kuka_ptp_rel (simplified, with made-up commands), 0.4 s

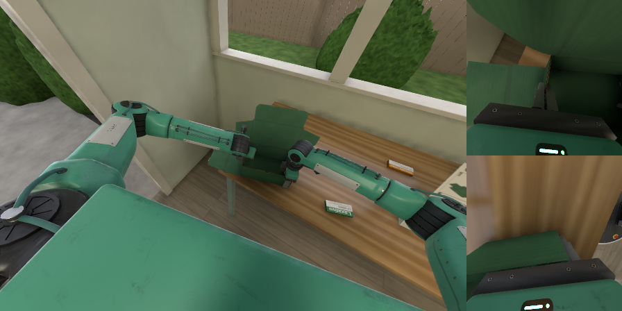R joints 61 27 -86 93 64 -83 152, 557 -84 21, 0 0 -100, -100 -8 0, 60. L joints 72 37 -102 107 38 -68 85, 604 141 61, 50 0 -87, 0 -100 0, 2. Torso joints 680. Base. Camera 126 27 684, 57 21 -79, 35 -94 0

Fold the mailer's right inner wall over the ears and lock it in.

R: PTP_REL {A1 -0.14, A2 -0.08, A3 -0.07, A4 -0.14, A5 -0.17, A6 0.16, A7 0.00}
L: PTP_REL {A1 -0.04, A2 0.12, A3 0.04, A4 0.14, A5 -0.07, A6 -0.04, A7 0.00}
L: GRIP(0.1)
